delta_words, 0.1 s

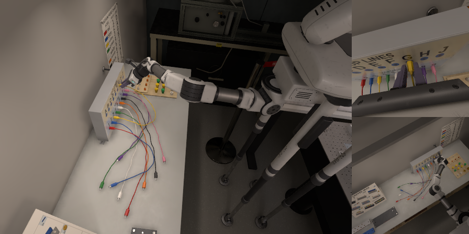R -240 786 947, -71 70 5, 8 1 100, 18. Base. Camera 1760, 6 74 67, 100 -9 0

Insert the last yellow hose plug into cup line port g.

R right 1 tipaway 0 open 6 B500500500
